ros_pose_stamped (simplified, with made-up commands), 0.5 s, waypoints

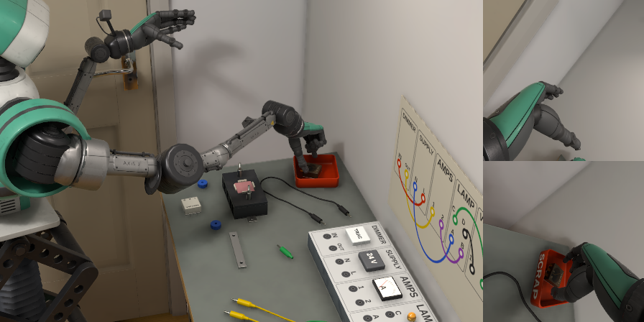R 735 -155 46, 20 -29 -94, 80 60 -1, 39, tips 15 10 125, 15 84 125, 6 44 74, -10 41 65, -22 39 59. L 522 112 362, 74 -67 -8, -66 -70 -27, 96, tips 15 12 123, 21 -106 124, 4 -106 125, -13 -107 122, -28 -104 102. Camera -300 -1540 1242, 42 70 -57, 86 -51 0
right_pose: {position: {x: 0.7353, y: -0.1547, z: 0.0460}, orientation: {x: 0.440, y: 0.880, z: -0.086, w: 0.155}}
right_gripper: {position: 0.0385}
right_thumb: {thumb_x: 0.0153, thumb_y: 0.0103, thumb_z: 0.1246}
right_index: {index_x: 0.0148, index_y: 0.0838, index_z: 0.1255}
right_middle: {middle_x: 0.0062, middle_y: 0.0437, middle_z: 0.0738}
right_ring: {ring_x: -0.0099, ring_y: 0.0407, ring_z: 0.0655}
right_little: {little_x: -0.0218, little_y: 0.0390, little_z: 0.0591}
left_pose: {position: {x: 0.5221, y: 0.1125, z: 0.3621}, orientation: {x: 0.642, y: -0.358, z: 0.660, w: 0.155}}
left_gripper: {position: 0.0960}
left_thumb: {thumb_x: 0.0150, thumb_y: 0.0120, thumb_z: 0.1231}
left_index: {index_x: 0.0211, index_y: -0.1056, index_z: 0.1242}
left_middle: {middle_x: 0.0040, middle_y: -0.1062, middle_z: 0.1253}
left_ring: {ring_x: -0.0126, ring_y: -0.1069, ring_z: 0.1215}
left_little: {little_x: -0.0281, little_y: -0.1044, little_z: 0.1022}

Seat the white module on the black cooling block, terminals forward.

right_pose: {position: {x: 0.6887, y: -0.1474, z: 0.1279}, orientation: {x: 0.526, y: 0.840, z: -0.039, w: 0.128}}
right_gripper: {position: 0.0382}
right_index: {index_x: 0.0145, index_y: 0.0834, index_z: 0.1255}
right_middle: {middle_x: 0.0062, middle_y: 0.0437, middle_z: 0.0740}
right_ring: {ring_x: -0.0099, ring_y: 0.0407, ring_z: 0.0650}
right_little: {little_x: -0.0215, little_y: 0.0390, little_z: 0.0593}
left_pose: {position: {x: 0.5217, y: 0.1124, z: 0.3624}, orientation: {x: 0.642, y: -0.358, z: 0.660, w: 0.154}}
